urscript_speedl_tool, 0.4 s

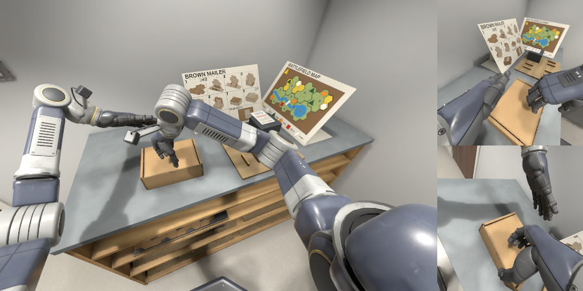R -165 393 355, 12 99 -11, -72 16 67, 60, tips 15 9 124, 21 85 125, 4 85 125, -13 85 122, -28 87 109. L -263 358 415, 56 77 -31, -38 -10 -92, 30, tips 56 -104 74, 27 -144 97, 4 -154 102, -17 -145 98, -40 -122 85. Base. Head -19 43. Camera 1379, 0 68 73, 100 0 0

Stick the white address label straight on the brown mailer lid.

speedl(in_tool([0.070, -0.055, -0.009, 0.02, -0.11, -0.63]), a=5) # right
rq_move(95) # right
set_thumb([0.000, 0.000, 0.000]) # right
set_index([0.000, 0.000, 0.000]) # right
set_middle([0.000, 0.000, 0.000]) # right
set_ring([0.000, 0.000, 0.000]) # right
set_little([0.000, 0.000, 0.000]) # right
speedl(in_tool([-0.022, 0.003, -0.042, 0.54, -0.31, 0.37]), a=5) # left
rq_move(177) # left
set_thumb([0.000, 0.000, 0.000]) # left
set_index([0.000, 0.000, 0.000]) # left
set_middle([0.000, 0.000, 0.000]) # left
set_ring([0.000, 0.000, 0.000]) # left
set_little([0.000, 0.000, 0.000]) # left
set_base([0.000, 0.000, 0.000])
set_head([0.00, 0.00])
